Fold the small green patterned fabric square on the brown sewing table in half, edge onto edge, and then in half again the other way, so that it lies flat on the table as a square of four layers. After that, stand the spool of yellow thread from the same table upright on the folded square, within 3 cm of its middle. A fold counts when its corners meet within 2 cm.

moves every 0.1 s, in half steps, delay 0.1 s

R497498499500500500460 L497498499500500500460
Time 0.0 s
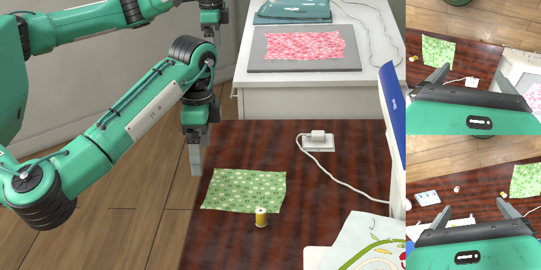C528 R488666544500600500512500599110e420650494 L497663679500600500513500599110e439647742

R501504508500494500460e504496505 L502504493500506500460e501498497
R505514524502484499460e507488508 L507516484499518498460e506488493
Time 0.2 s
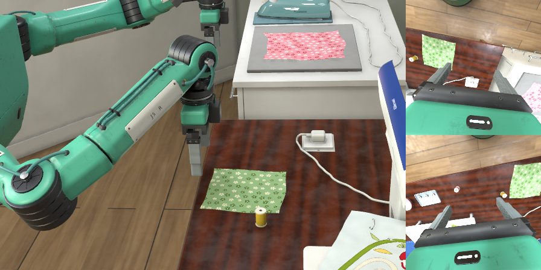C528 R488666544500600500512500599098e420650494 L497663679500600500513500599093e439647742

R510526541501474497460e511480513 L513530473499528498460e508484493
R516536556501468497472e516474518 L518542463497536499476e510482487
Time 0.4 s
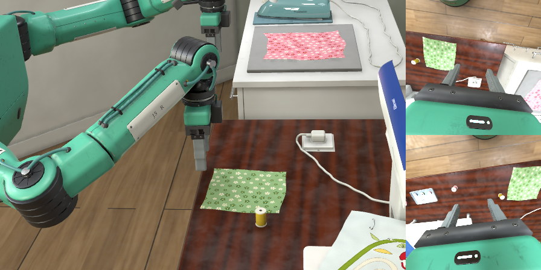C528 R489668548500600500505500600059e420649494 L498666677500600500521500598053e439645742

R519540564501464497500e521474526 L520548458497540499500e512480482
R519544564501464497500e524494534 L520550458497540499500e516496476
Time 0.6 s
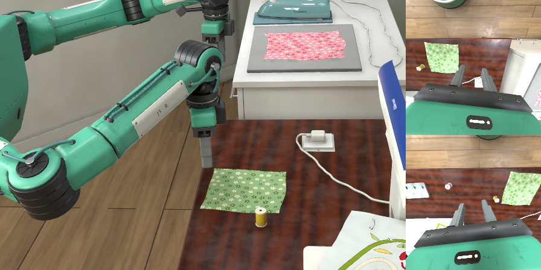C528 R491672554501600500492500600041e421646496 L500671673500600499534500594040e440643741

R517544564503464497500e529512540 L520550458497540497500e521512472
R518548566504464499500e528518543 L520554458497540497500e522522470
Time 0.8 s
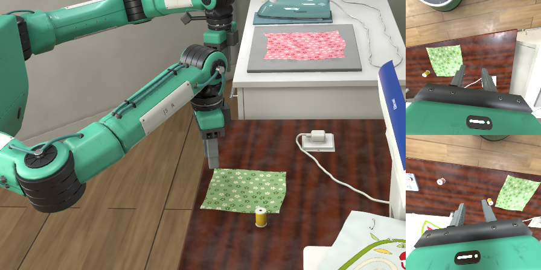C528 R493677561502600501479500598041e424645499 L503676669500600499548501588040e441642738

R519548564502464499500e530522548 L521554460497540497500
R519546564501462497500e528524549 L520554458497540497500
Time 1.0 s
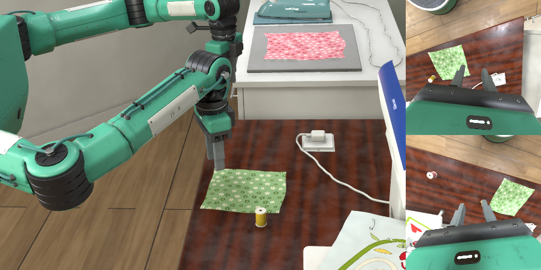C528 R496682568502600502466499594041e427647503 L505682664501600497560501580040e443644736

R516550562503464497500e525524546 L517554461499538498500
R515552561503464497500 L517556461499540498500
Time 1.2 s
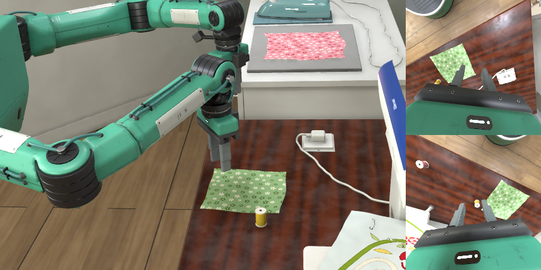C528 R498687574502600503454499589041e430649508 L507688660501600496571502570040e445647733

R516552558501464497500 L518556463497540497500
R516554558501462497500 L516558466497540497500
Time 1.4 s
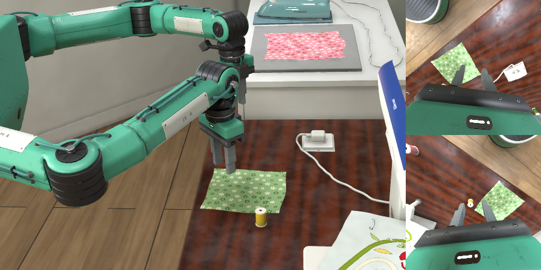C528 R500693581502600504443498582041e432651512 L509694656501600496581502559040e447649729

R516556556503464497500 L515558466497540497500
R515556554503464497500 L515560468499540496500
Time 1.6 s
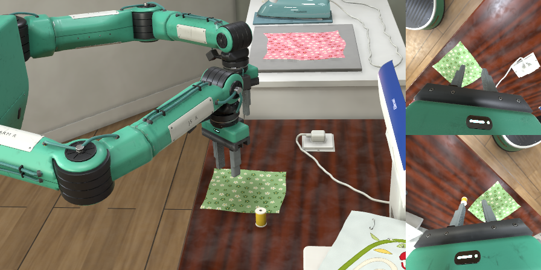C528 R502699587502600504432498573041e434654517 L511700653501600495588502547040e448652726

R514560551500464496500 L512562470499540498500
R513562549500464496500 L511562472499540498500
